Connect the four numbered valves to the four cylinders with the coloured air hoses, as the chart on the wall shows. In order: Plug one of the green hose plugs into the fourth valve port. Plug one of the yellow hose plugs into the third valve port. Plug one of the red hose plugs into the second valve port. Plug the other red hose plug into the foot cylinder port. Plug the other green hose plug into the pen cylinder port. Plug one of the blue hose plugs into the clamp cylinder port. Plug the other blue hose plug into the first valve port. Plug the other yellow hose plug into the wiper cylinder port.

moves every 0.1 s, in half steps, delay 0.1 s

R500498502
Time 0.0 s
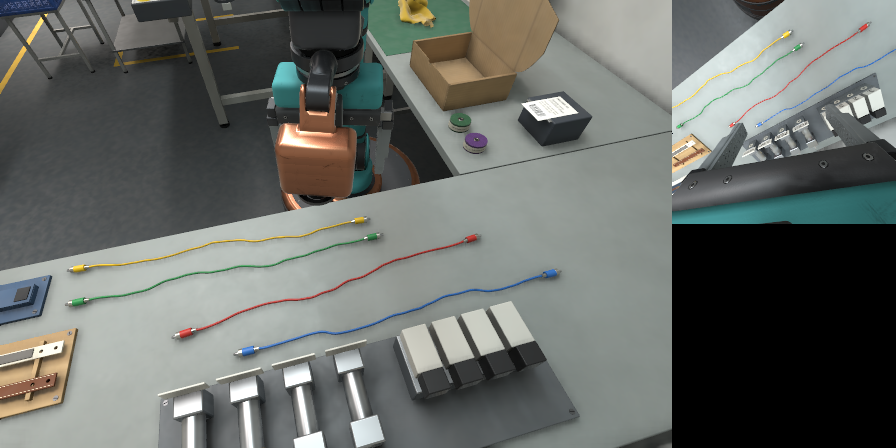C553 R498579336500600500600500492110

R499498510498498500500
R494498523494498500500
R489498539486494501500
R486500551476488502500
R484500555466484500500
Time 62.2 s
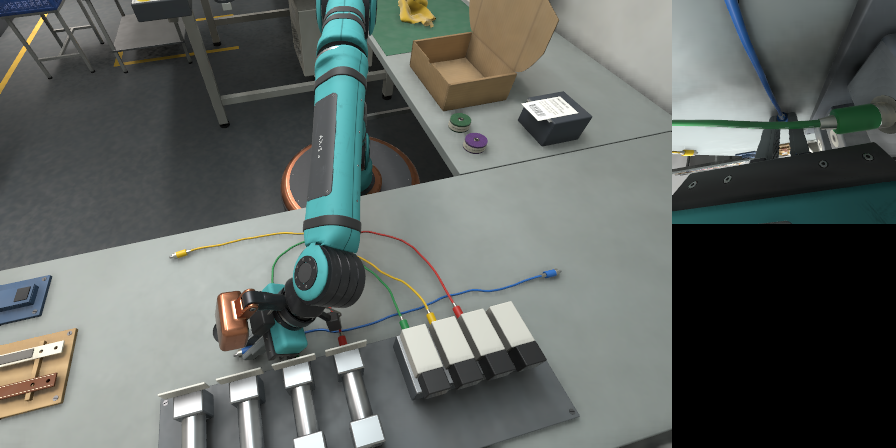C553 R457653300435573479531500405013

hold
hold
R501482503500498500500
R499468502500494500500
R499456502500482500500
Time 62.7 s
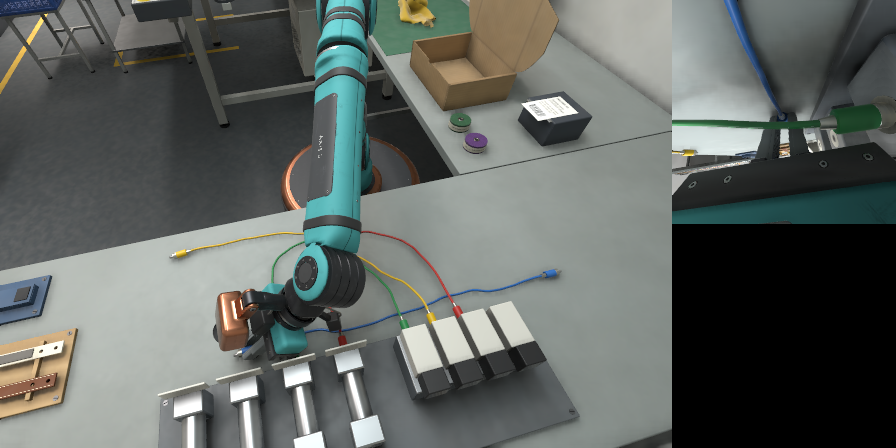C553 R457653300435573479531500405012

R497456501500470500500
R497462501500458500500
R497468503498454499500
R496476503498450499500
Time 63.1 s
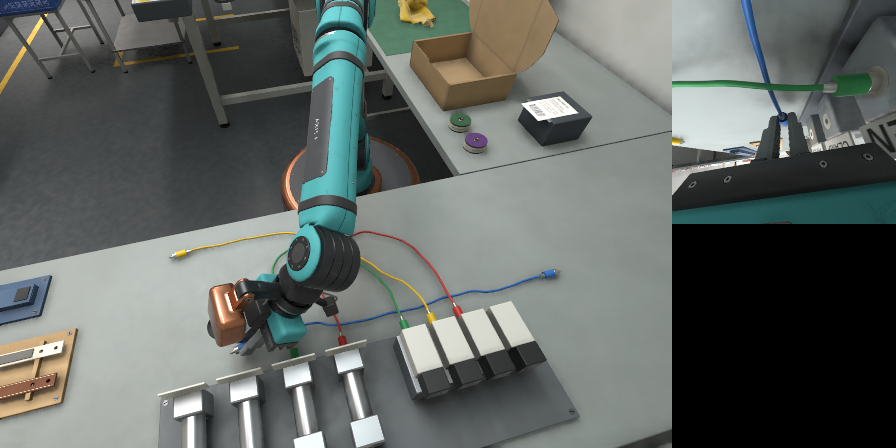C553 R457646299439573470545501411012

R497480501498450499500
R499484502500450500500
R499486502498450499500
R500488503499450499500
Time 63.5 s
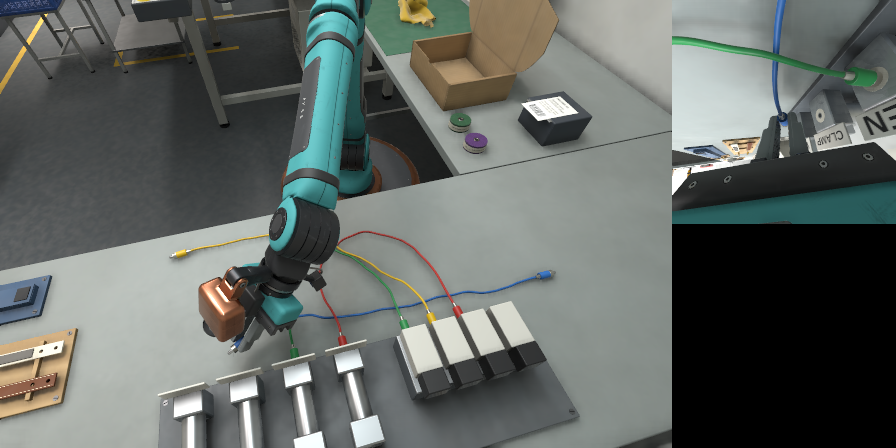C553 R457643299450573454568501427012

R500490503497450500500
R501488502498450501500
R502492503498450501500
R502492503500450500500
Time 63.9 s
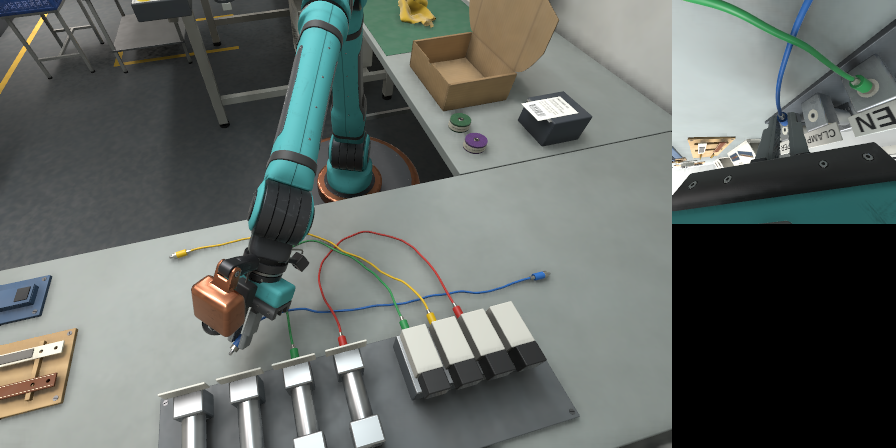C553 R457642300465573441586500449012

R502492504499450498500
R503494501499448498500
R503496501500448500500
R504498499498448500500
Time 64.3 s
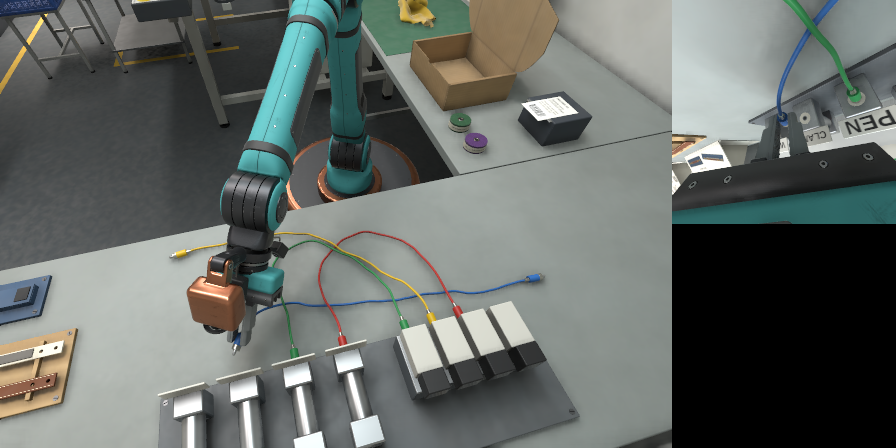C553 R457641300484573434597500476012

R504500499498450500500
R506504497500450500500
R506508496500454500500
R508512490500462500500
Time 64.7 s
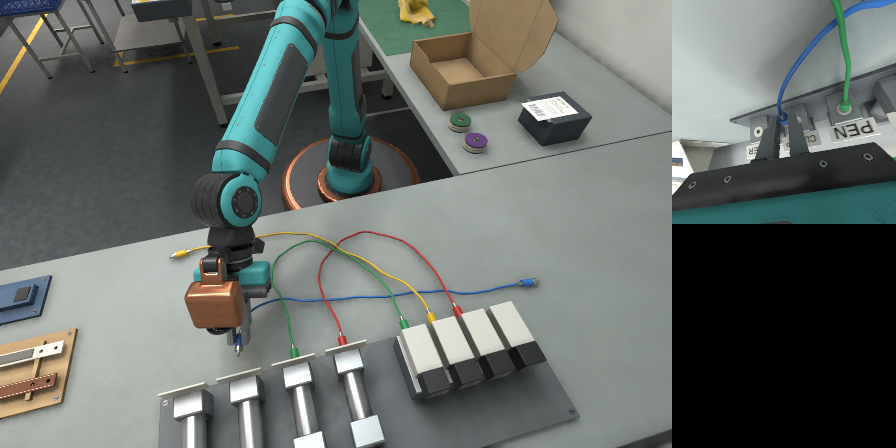C553 R457642300503573432600500505012

R507512489498474498500
R506508491
R503502496500494500500
hold
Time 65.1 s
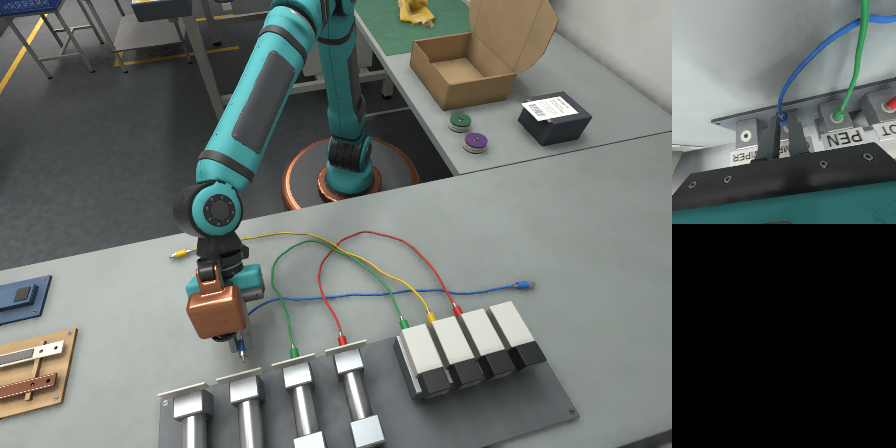C553 R458644298515573433598500522012

hold
hold
hold
R504498501
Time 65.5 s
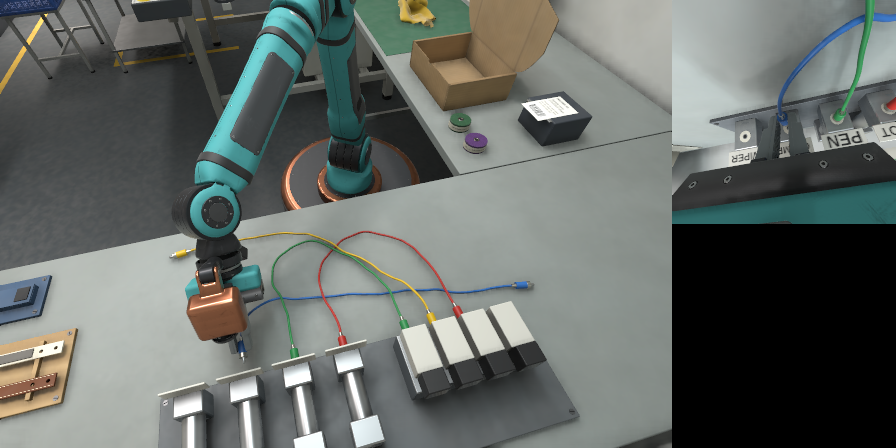C553 R458644297516573434597500523012

R505498495
R507498489
R506498485
R506498483498498500500
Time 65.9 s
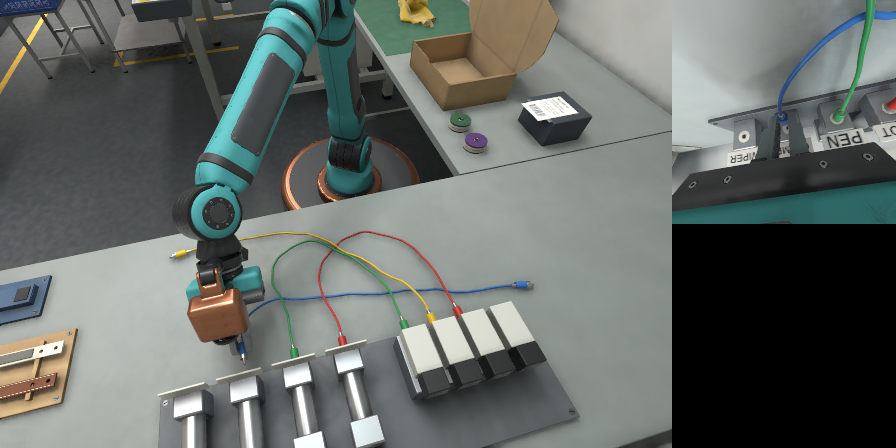C553 R458644297516573434597500523012

R506496483
R507496481
R507494481
R507496481
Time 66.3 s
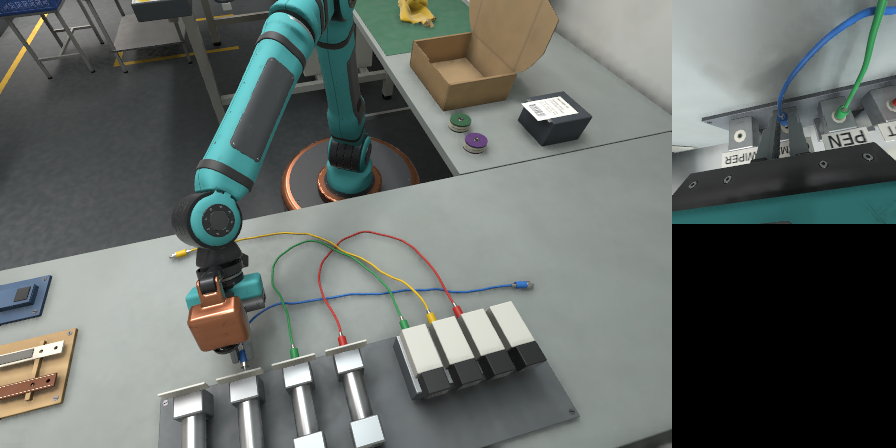C553 R459644293516573434597500524012

R507498481
R507498481
R507498479
R507498479
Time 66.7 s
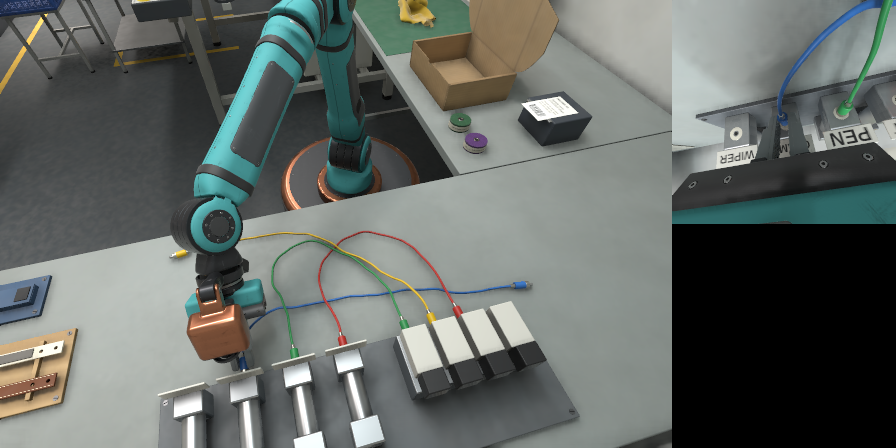C553 R460644291516573434597500524012

R507500481
R506500485
R502498499
R501498506
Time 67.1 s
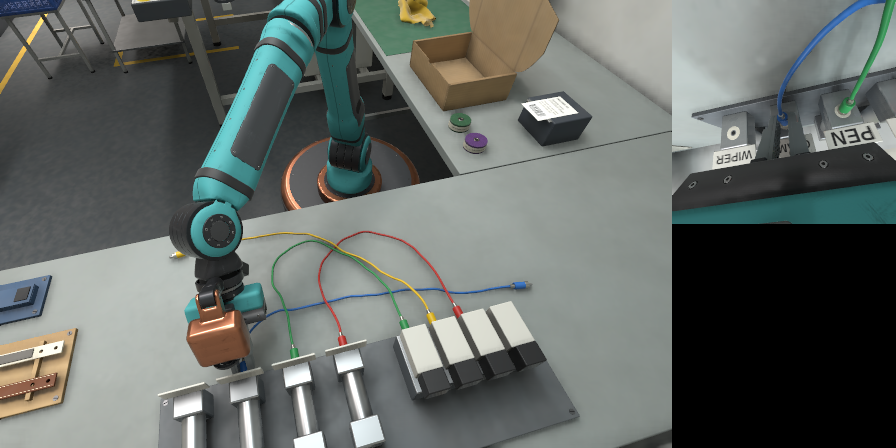C553 R460644289516574434597500524012

hold
R502498507
hold
hold
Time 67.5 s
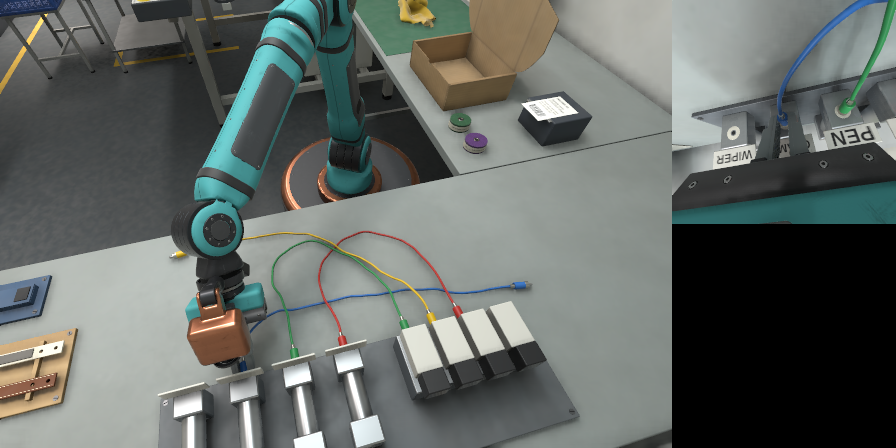C553 R460644289516572433597500523012

R503498505502500500518
R503498503
hold
R501494502
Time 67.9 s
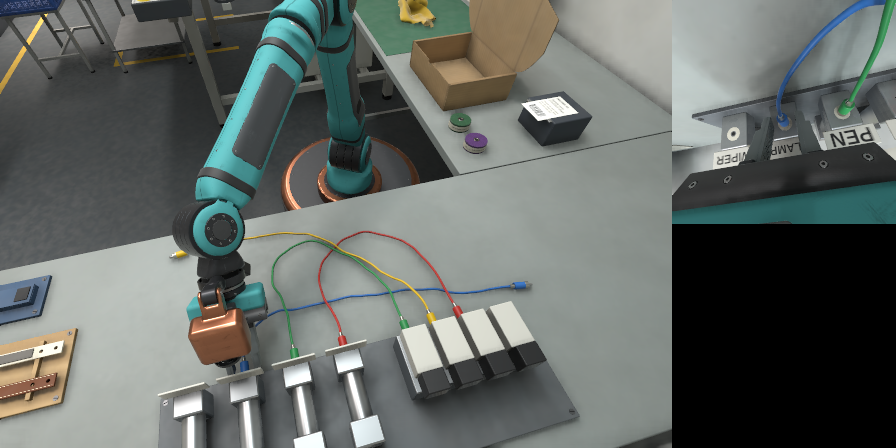C553 R460644289516573433597500523030

R500484508
R502468517500498500500
R524448530500490500500
R552438539500480500500
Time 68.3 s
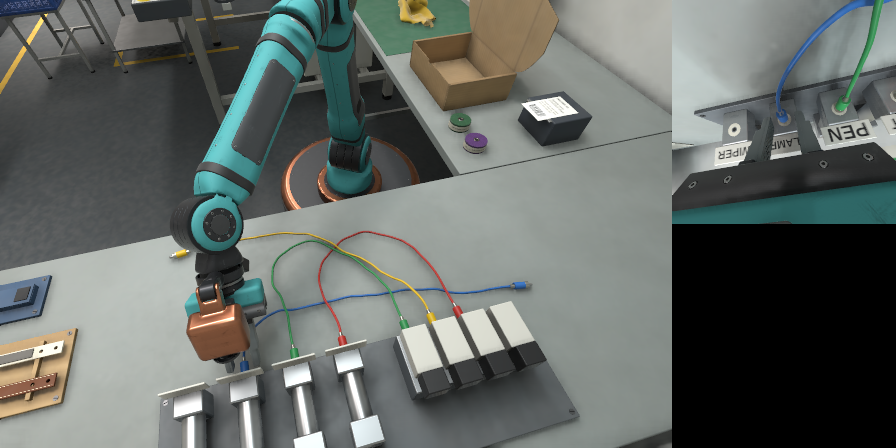C553 R460642291516573434597500524030

R589442546500468500500
R615454548500460500500
R632470547502454501500
R637478545503452499500
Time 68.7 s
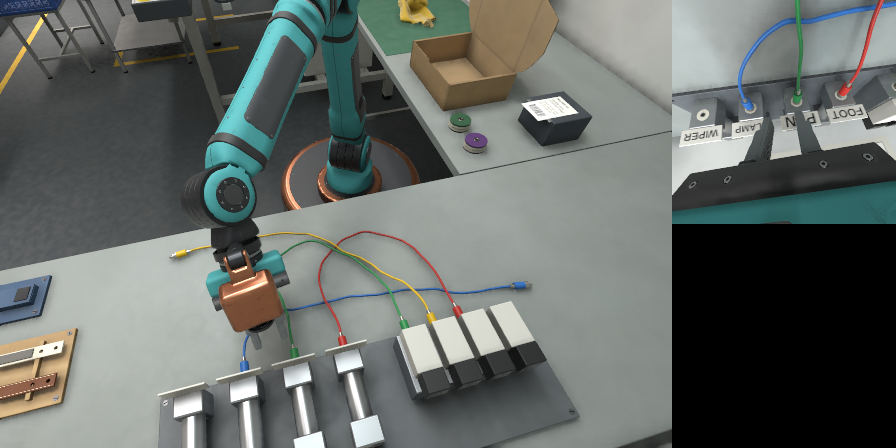C553 R475633298528573438591500541030

R640484546503450499500
R640488546501450498500
R640490546501450498500
R641492544501450498500
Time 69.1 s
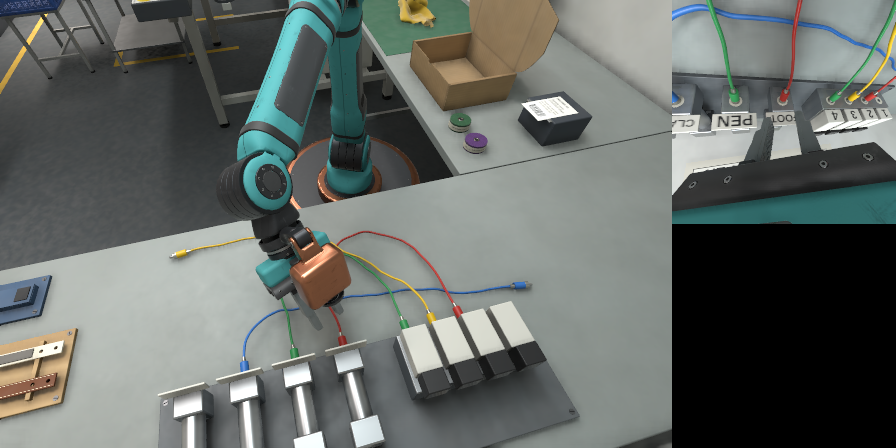C553 R497631305543574448577500564030

R640496542501450499500
R639498544500450500500
R638500544500450500500
R640502544502450499500
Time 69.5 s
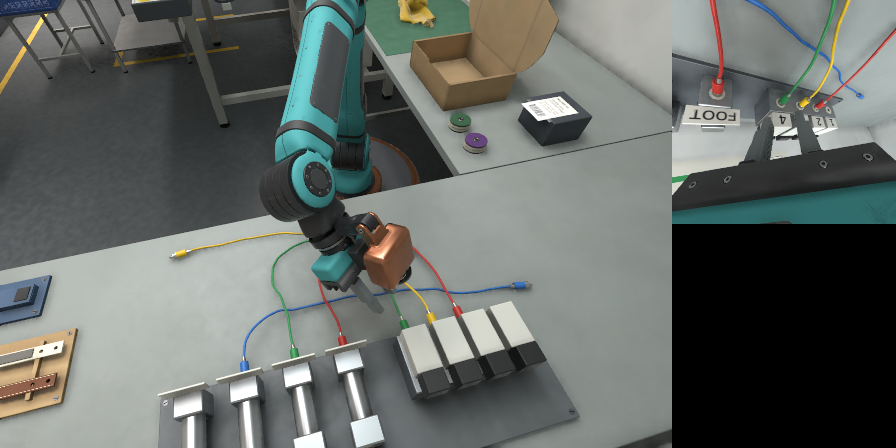C553 R520630312556574462556500583030

R640504543502452499500
R640506542502452499500
R639508544502450499500
R639510543502450499500
